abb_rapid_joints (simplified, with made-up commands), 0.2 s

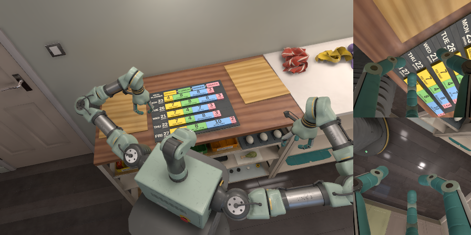R joints 115 62 -91 105 -124 136 -130, 428 -356 166, 0 0 -100, 56 -83 0, 48, tips 0 -54 147, 18 11 147, -19 10 147. L joints 121 78 -90 127 -121 142 34, 312 378 153, 1 0 -100, 81 59 1, 49, tips 0 54 147, 18 -11 147, -18 -11 147. Torso joints 263. Base. Camera -220 -212 1041, 50 36 -79, 48 -87 -10
T_ROB_R: MoveAbsJ [115.2,61.9,-90.8,105.0,-124.0,136.5,-130.1], v10, fine, tool0;
T_ROB_R: g_MoveTo 48.0;
T_ROB_R: Set_thumb [0.0,-53.9,146.5];
T_ROB_R: Set_index [17.7,10.8,146.8];
T_ROB_R: Set_middle [-18.7,10.4,146.8];
T_ROB_L: MoveAbsJ [121.4,77.8,-89.9,126.7,-120.9,141.5,34.0], v10, fine, tool0;
T_ROB_L: g_MoveTo 48.6;
T_ROB_L: Set_thumb [0.0,54.5,146.8];
T_ROB_L: Set_index [18.3,-10.8,146.5];
T_ROB_L: Set_middle [-18.2,-10.8,146.7];
Set_torso [263.2];
Set_base [0.0,0.0,0.0];

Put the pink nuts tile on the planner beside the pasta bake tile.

T_ROB_R: MoveAbsJ [115.2,61.8,-90.9,104.9,-124.0,136.5,-130.1], v10, fine, tool0;
T_ROB_R: g_MoveTo 48.3;
T_ROB_R: Set_thumb [0.0,-54.1,146.5];
T_ROB_R: Set_index [17.9,10.7,146.8];
T_ROB_R: Set_middle [-18.3,10.3,146.7];
T_ROB_L: MoveAbsJ [127.5,83.7,-94.3,124.7,-130.2,151.8,18.4], v300, fine, tool0;
T_ROB_L: g_MoveTo 48.4;
T_ROB_L: Set_thumb [0.0,54.4,146.8];
T_ROB_L: Set_index [18.7,-10.6,147.0];
T_ROB_L: Set_middle [-18.6,-11.2,146.2];
Set_base [0.0,0.1,0.0];
